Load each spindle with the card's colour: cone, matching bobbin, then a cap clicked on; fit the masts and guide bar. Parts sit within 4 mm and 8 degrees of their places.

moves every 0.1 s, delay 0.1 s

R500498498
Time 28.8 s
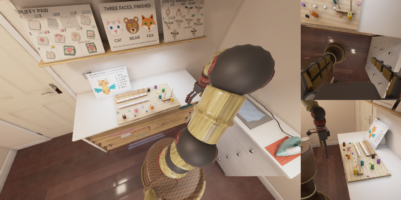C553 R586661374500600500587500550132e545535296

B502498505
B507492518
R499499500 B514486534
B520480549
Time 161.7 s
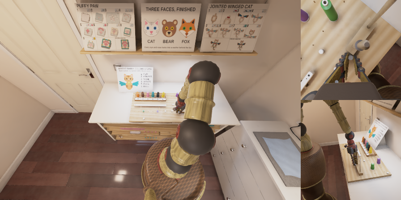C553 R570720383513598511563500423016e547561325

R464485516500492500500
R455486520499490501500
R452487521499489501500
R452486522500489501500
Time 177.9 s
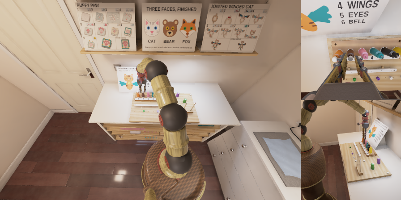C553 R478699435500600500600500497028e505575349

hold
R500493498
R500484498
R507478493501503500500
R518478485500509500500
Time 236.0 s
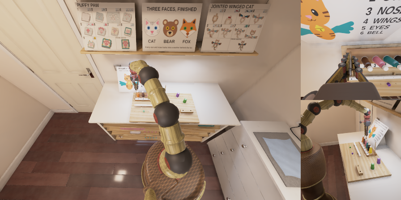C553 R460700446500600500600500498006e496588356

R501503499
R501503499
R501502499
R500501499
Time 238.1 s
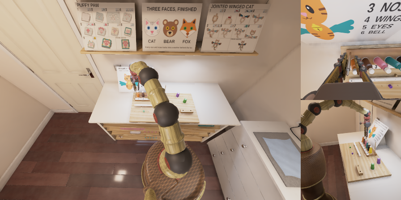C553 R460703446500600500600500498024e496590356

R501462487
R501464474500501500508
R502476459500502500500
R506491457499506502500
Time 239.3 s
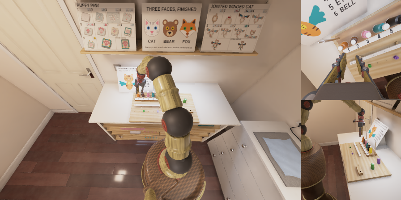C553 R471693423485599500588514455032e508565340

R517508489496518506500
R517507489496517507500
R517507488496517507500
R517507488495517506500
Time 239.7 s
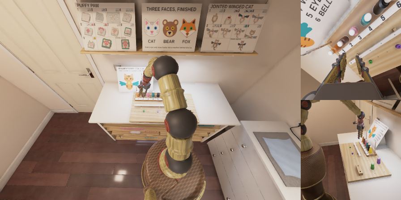C553 R478698419475597501572519433032e514564339

R517507489495517506500
R516508489494517506500
R516508489494517506500
R516508488493516506500
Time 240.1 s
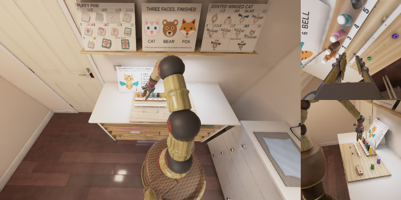C553 R485701414466594501550519416032e520564339

R516507488493516507500
R516507489493516507500
R517508488492516506500
R516508489492515506500
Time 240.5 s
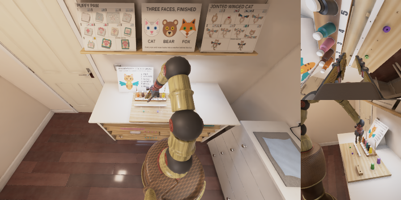C553 R492706410457590501526513404032e527565339

R514508490493514505500
R511509491494512504500
R508509492495509504500
R506508494497506503500
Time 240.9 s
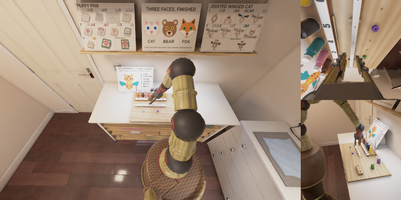C553 R498710406450586501504504400032e532568340

R504506496498503501500
R502505497499502500500
R500503498
R500501498500500500500
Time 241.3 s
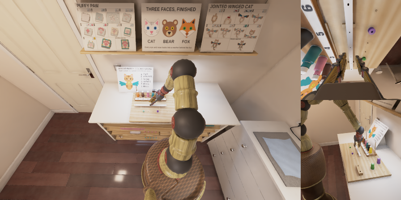C553 R500714405447585501498500400032e534570342

hold
R500498499
hold
hold
hold
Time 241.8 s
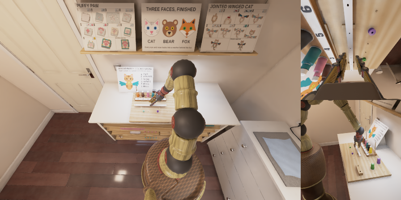C553 R500714405447585501498500400032e534570342

hold
R498498498
hold
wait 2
R500504499
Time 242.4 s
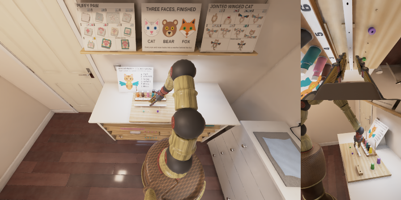C553 R500714404447585501498500400032e534570342

R499509499
R499512499
R499511499
R499509498
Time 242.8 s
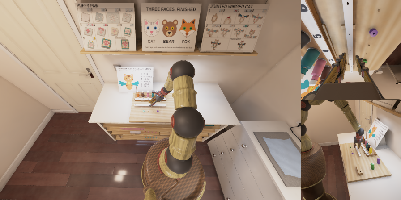C553 R500719405447585501498500400032e534574345

R499506499
hold
R500500498
R500499498500500500468
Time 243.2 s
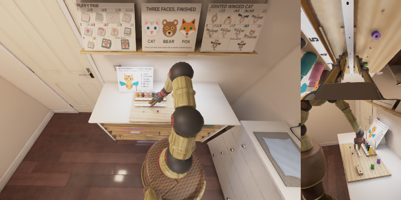C553 R499721405447585501498500400032e534575346

hold
R500498499
hold
hold
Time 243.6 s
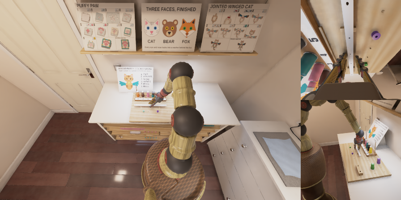C553 R500722405447585501498500400026e534576346

hold
hold
hold
R500497499
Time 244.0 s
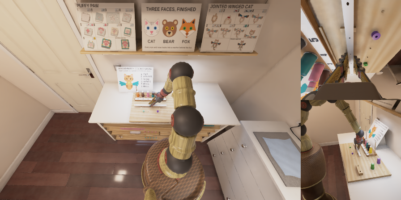C553 R500722405447585501498500400017e534576346

R500489499
R499479499
R499465499
R499454501
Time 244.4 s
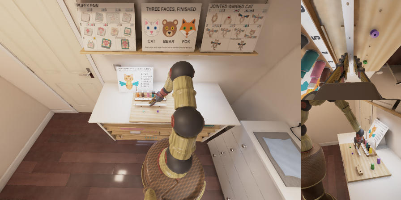C553 R500718404447585501498500400017e534573344

R500448508
R501448516
R501453527
R501458535
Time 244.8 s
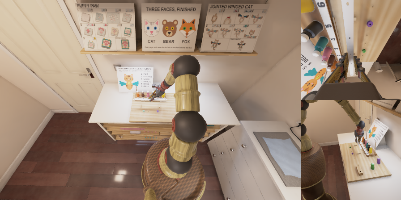C553 R500695410447585501498500400017e534560337

R501464542
R502470545
R501479545
R501488543
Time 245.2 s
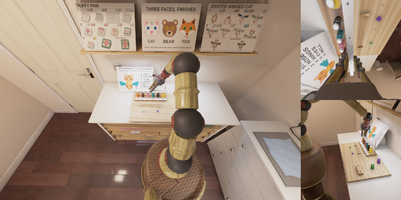C553 R501682426447585500498499400017e534562341

R500495536
R500498527
R500499516
R500498508
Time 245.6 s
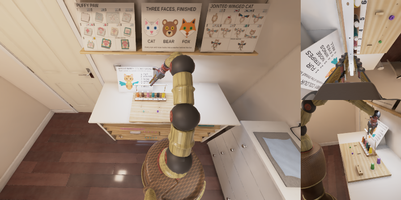C553 R501680443447585500498499400017e534571350

R500498503
R499498502
hold
hold
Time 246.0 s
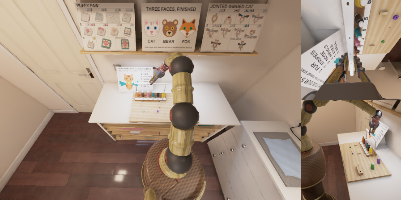C553 R501679445447585501498500400017e534572351

hold
hold
R500501499
R499505500
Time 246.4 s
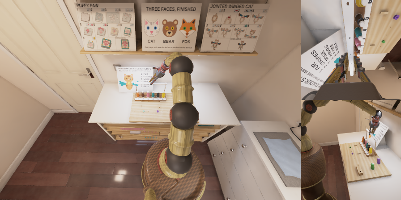C553 R501680445447585501498500400017e534572351

R499508499
R499509499
R500509498
R500507498
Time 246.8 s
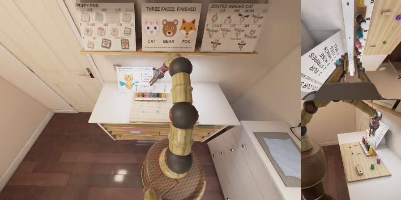C553 R501684446447585501498500400017e534574353

R500503498
hold
hold
R499498498500500500515
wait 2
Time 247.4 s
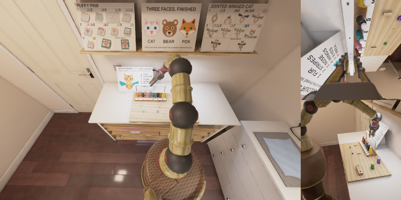C553 R501686446447585501498500400017e534575353

hold
hold
hold
hold
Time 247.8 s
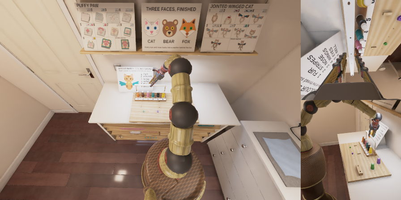C553 R501686446447585501498500400032e534575353

hold
R500495498500500502500
R500488498500500504500
R505481495501500507500
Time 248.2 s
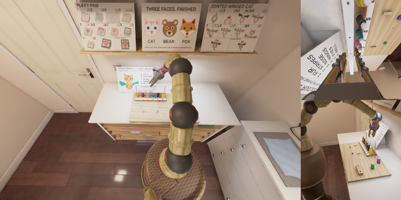C553 R501685446445584500498499400032e535575353

R512476489501500508500
R522479479500500507500
R531486470500500504500
R537493465
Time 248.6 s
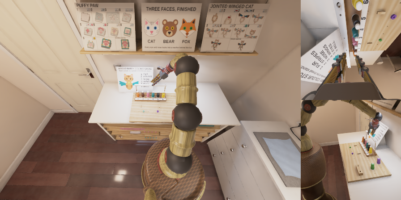C553 R508677440437578502498500400032e540570349

R539495464
R539496464
R539496463
R538495464
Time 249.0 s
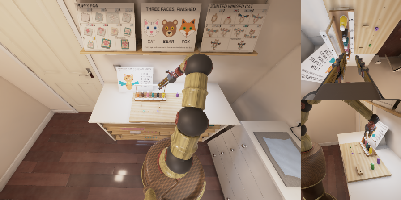C553 R525675425437577502497501400032e547563340

R538496464
R535496466
R530496472
R522497479
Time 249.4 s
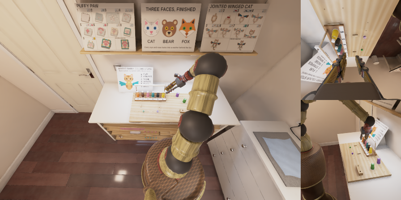C553 R540674411437577502497501400032e554558331

R514498485
R508498491
R503499495
hold
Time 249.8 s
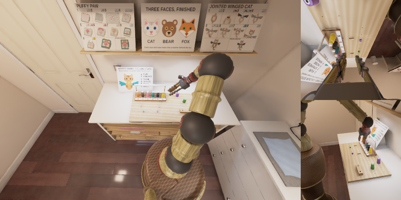C553 R546674406437578502498500400032e556556328

hold
hold
hold
hold
